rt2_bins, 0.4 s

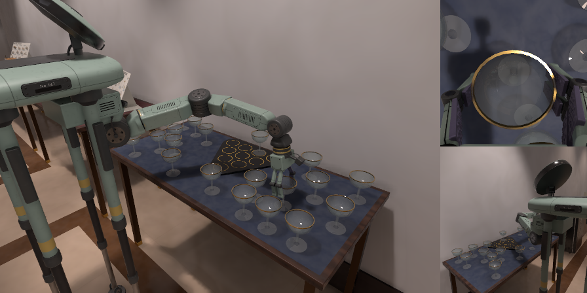R 574 -580 86, 0 -17 -99, -100 2 0, 87. Base. Camera -243 -1039 714, 64 63 -44, 69 -73 -3

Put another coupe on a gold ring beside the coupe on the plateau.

0 138 136 160 128 128 132 92 128 128 128
